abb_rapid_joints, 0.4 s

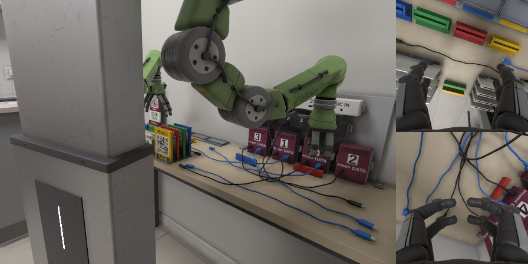R joints 34 -22 63 70 123 144 78, 392 -407 110, 1 -1 -100, 98 20 1, 17, tips 18 -17 131, 18 16 131, -18 17 131, -18 -17 131. L joints 17 40 -16 96 75 -165 149, 559 342 143, 2 1 -100, 1 -100 -1, 126, tips 18 74 147, 18 -74 147, -18 -74 147, -18 74 147. Torso joints 737. Base. Camera -404 -408 367, 85 45 -26, 47 -88 2
T_ROB_R: MoveAbsJ [34.1,-22.1,63.1,70.5,123.4,143.6,77.6], vmax, fine, tool0;
T_ROB_R: g_MoveTo 17.2;
T_ROB_R: Set_thumb [18.1,-16.8,130.7];
T_ROB_R: Set_index [18.4,16.4,130.8];
T_ROB_R: Set_middle [-18.4,16.7,130.8];
T_ROB_R: Set_ring [-18.4,-17.0,130.7];
T_ROB_L: MoveAbsJ [16.7,39.8,-15.7,95.6,74.9,-164.8,149.0], vmax, fine, tool0;
T_ROB_L: g_MoveTo 126.1;
T_ROB_L: Set_thumb [18.4,74.0,146.6];
T_ROB_L: Set_index [18.4,-74.1,146.5];
T_ROB_L: Set_middle [-18.4,-74.1,146.5];
T_ROB_L: Set_ring [-18.4,74.1,146.5];
Set_torso [737.0];
Set_base [0.0,0.0,0.0];

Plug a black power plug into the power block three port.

T_ROB_R: MoveAbsJ [45.8,-13.4,48.9,69.1,132.0,130.5,99.6], vmax, fine, tool0;
T_ROB_R: g_MoveTo 17.5;
T_ROB_R: Set_thumb [18.1,-17.2,131.3];
T_ROB_R: Set_index [18.4,16.0,130.5];
T_ROB_R: Set_middle [-18.4,16.5,130.7];
T_ROB_R: Set_ring [-18.4,-17.6,131.0];
T_ROB_L: MoveAbsJ [16.7,39.9,-15.7,95.7,75.2,-165.1,149.3], vmax, fine, tool0;
Set_base [-0.1,0.0,0.0];
